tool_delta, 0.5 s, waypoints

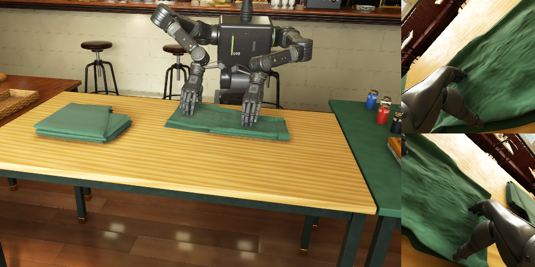R -10 538 1433, 2 100 5, -34 6 -94, 96, tips 15 -12 123, 21 105 124, 4 108 125, -13 107 122, -28 103 103. L 205 538 1330, 2 100 5, 35 -6 94, 96, tips 15 12 123, 21 -107 124, 4 -110 125, -13 -106 122, -28 -104 102. Base. Camera 1339, 1 42 91, 100 -2 0

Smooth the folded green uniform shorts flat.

R500492501499500500500t501500500i500500500m500496501r500500500l500502500 L500507501501500500500t500500500i500500500m500506501r500500500l500500500 B500500500
